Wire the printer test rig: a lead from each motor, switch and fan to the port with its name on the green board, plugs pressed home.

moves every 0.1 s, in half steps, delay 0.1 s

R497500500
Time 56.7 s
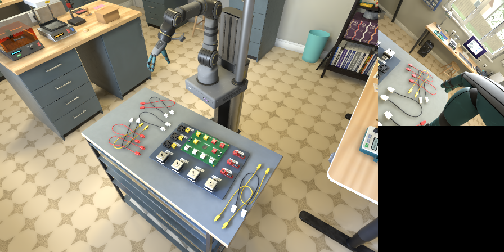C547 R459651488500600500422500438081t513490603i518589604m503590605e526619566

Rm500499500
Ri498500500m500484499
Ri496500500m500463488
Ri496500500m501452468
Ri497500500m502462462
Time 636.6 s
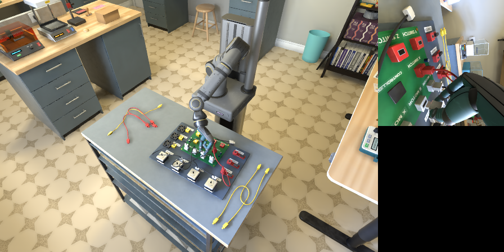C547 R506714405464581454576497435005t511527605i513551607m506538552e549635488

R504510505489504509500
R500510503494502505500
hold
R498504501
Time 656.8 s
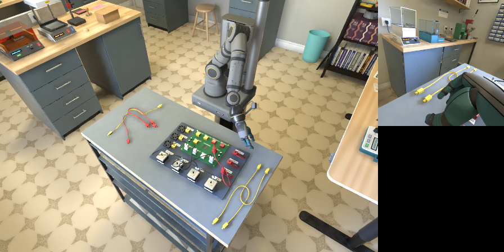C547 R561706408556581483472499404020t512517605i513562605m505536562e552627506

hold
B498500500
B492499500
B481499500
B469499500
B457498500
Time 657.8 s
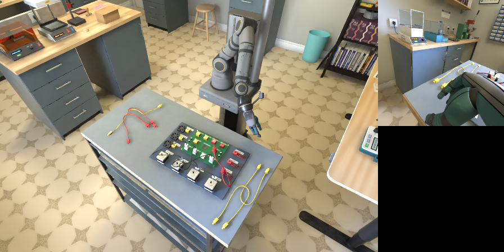C547 R575706427556581483472499404020t512517605i513562605m505536562e566627525

B429497500
B429497500
B433497501
R497500500 B438497501
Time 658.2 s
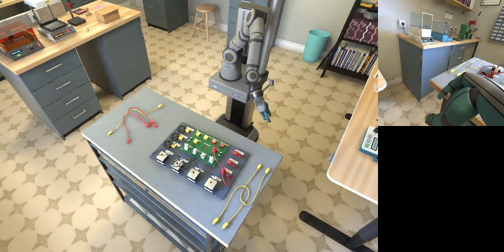C547 R592706450556581483472499404020t512517605i513562605m505536562e583627548

B445497500
B453498500
B464499500
B475499500
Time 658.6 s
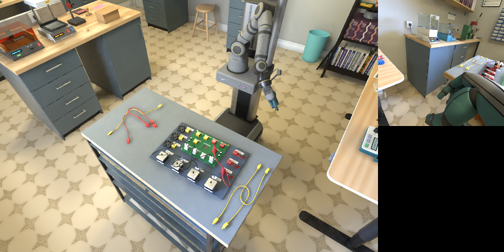C547 R605706469556581483473498404020t512517605i513562605m505536562e596627566

B487499500
hold
hold
hold
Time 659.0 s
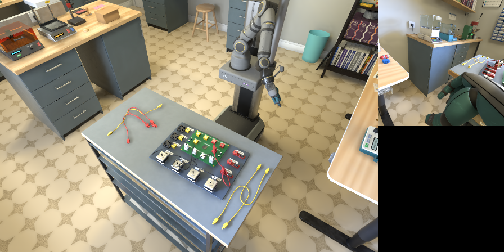C547 R609706474556581483473499404020t512517605i513562605m505536562e600627572

hold
hold
hold
hold
Re473492499
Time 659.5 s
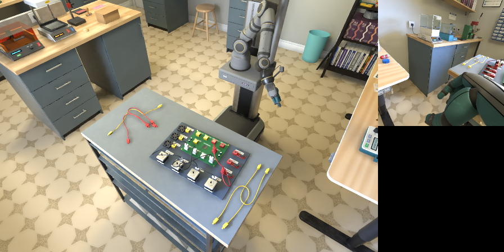C547 R609706474556581483473499404020t512517605i513562605m505536562e600627572

Re453486496
Re442484496
Re449488498
Re456492496
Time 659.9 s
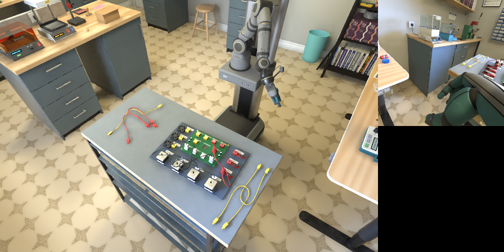C547 R609706474556581483473499404020t512517605i513562605m505536562e594625571

Re460494498
Re465496496
Re466498498
Re469498498
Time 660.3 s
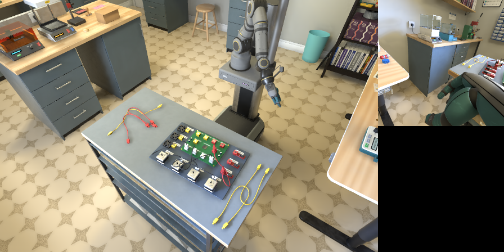C547 R609706474556581483472499404020t512517605i513562605m505536562e587624571

Re470498496
Re470498496
Re470500496
Re470502496
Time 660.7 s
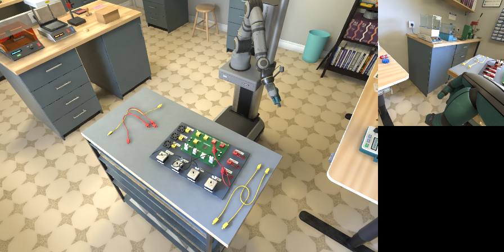C547 R609706474556581483472499404020t512517605i513562605m505536562e581623570

Re470502496
R490498504501504499500
R478496512504510499500
R461494520508518500500
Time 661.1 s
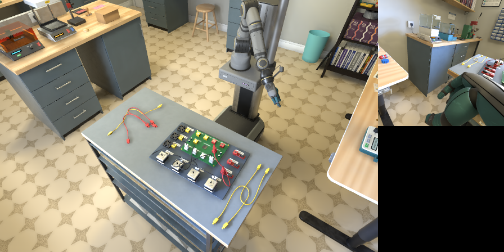C547 R608706474556581482471499404020t512517605i513562605m505536562e576623570

R442494530513526498500
R431492536513534498500
R424492541513538498500
R423490539510540498500
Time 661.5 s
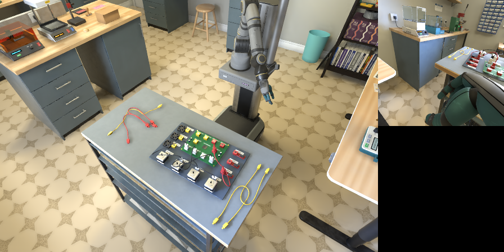C547 R597704480553582478453506412020t512517605i513562605m505536562e578621579

R424492541507538498500
R427492538504538499500
R426492539503538500500e501494545
R418490541501542499500e509500551
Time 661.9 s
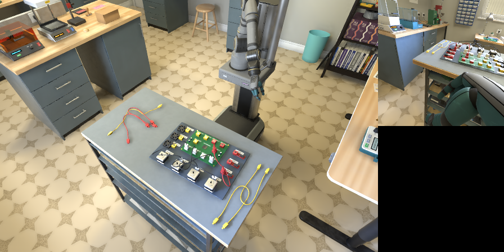C547 R585703486549582469436509424020t512517605i513562605m505536562e578618586

R406492548501548499500e521512562
R389478554497556497500e532504565
R396484555497552497500e537502550
R406488551497548497500e537504539
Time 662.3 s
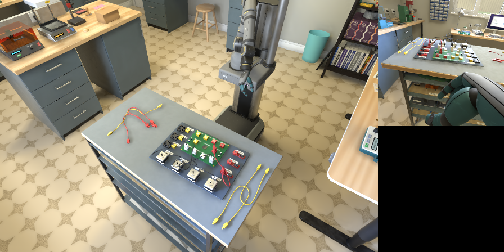C547 R570701493541581457419510443020t512517605i513562605m505536562e581619594

R409488548497548497500e537504531
R410488546499548499500
R410488546500548500500
R413488546500548503500
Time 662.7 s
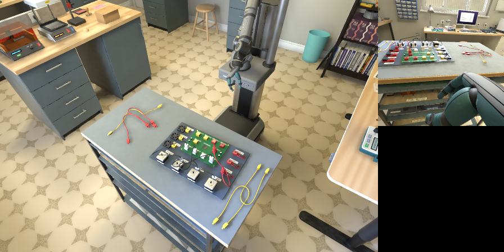C547 R552699502526579445405511471020t512517605i513562605m505536562e589620600

R413490546499548504500
R414490545499546507500
R416490543497546509500
R419490543494544511500
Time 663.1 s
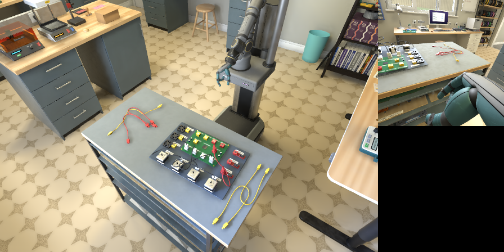C547 R538698509509579440400508496020t512517605i513562605m505536562e594621600

R424490541495540514500
R438492532496532513500
R456496522497522509500
R478498512499512504500
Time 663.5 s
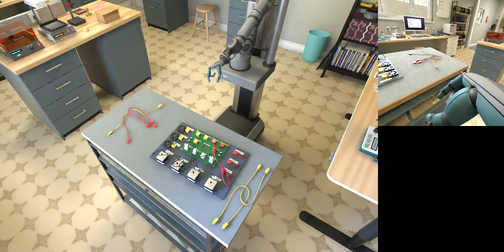C547 R524696516488577437402501520020t512517605i513562605m505536562e604624592

R490498504
hold
hold
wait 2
Re493498504
